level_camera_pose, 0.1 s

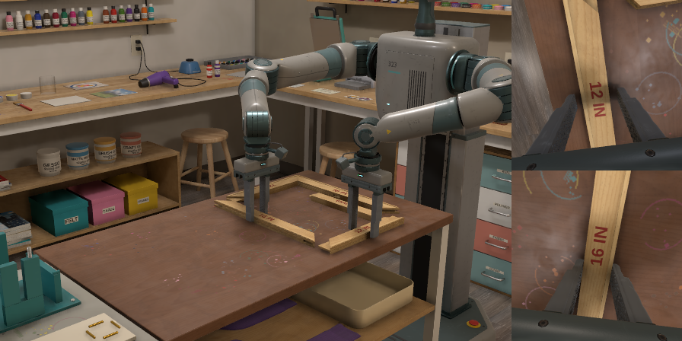R 4 693 1777, 0 100 0, -74 0 -67, 40. L 284 689 1666, 0 100 0, -67 0 74, 62. Base. Camera 1510, 0 30 95, 100 0 0
R501673694500600500426500433040 L571672666500600500433500574062 B500500500

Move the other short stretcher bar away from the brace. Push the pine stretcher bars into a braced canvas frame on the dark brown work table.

R501673694500600500426500433029 L571664670500600500423500563056
